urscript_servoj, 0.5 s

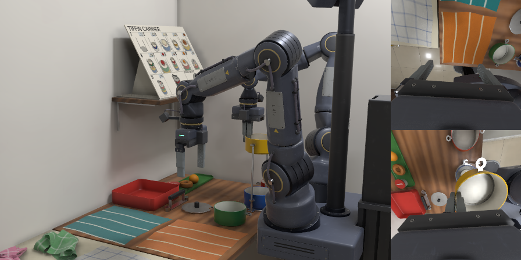R joints -33 2 -22 114 -20 69 112, 349 -212 252, 1 0 -100, -100 3 -1, 3. L joints -23 0 -16 116 -21 68 16, 339 236 247, 0 0 -100, 0 -100 0, 110. Torso joints 517. Base. Camera -339 1480 625, 46 -87 -18, -88 -47 1
servoj([-0.5770, 0.0425, -0.3779, 1.9929, -0.3543, 1.1968, 1.9477]) # right
rq_move(247) # right
servoj([-0.4048, -0.0028, -0.2728, 2.0236, -0.3733, 1.1921, 0.2837]) # left
rq_move(0) # left
set_torso([0.517])
set_base([0.000, 0.000, 0.0000])

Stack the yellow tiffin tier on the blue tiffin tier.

servoj([-0.5670, 0.0642, -0.3828, 2.0123, -0.3539, 1.1632, 1.9373]) # right
rq_move(255) # right
